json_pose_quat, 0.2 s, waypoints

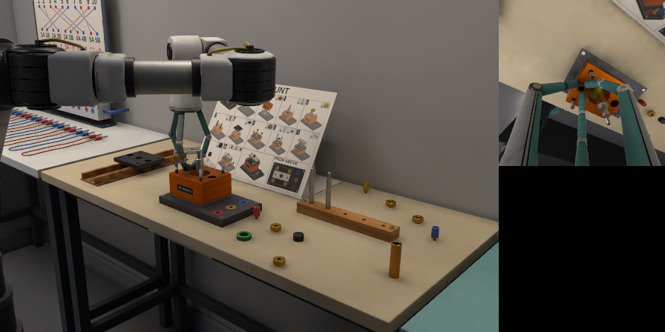R 434 -325 95, -3 -1 -100, -45 -89 2, 16, tips 0 -14 199, 11 6 198, -13 8 199. Base. Camera -829 -868 532, 91 27 -31, 28 -96 -1
{"arm": {"position": [0.434, -0.325, 0.095], "rotation": [0.008, 0.973, -0.231, -0.013], "gripper": 0.016, "thumb": [0.000, -0.014, 0.199], "index": [0.011, 0.006, 0.198], "middle": [-0.013, 0.008, 0.199]}, "base": [0.000, 0.000, 0.000]}

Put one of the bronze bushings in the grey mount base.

{"arm": {"gripper": 0.019, "thumb": [0.000, -0.017, 0.199], "index": [0.013, 0.008, 0.199], "middle": [-0.014, 0.009, 0.199]}}
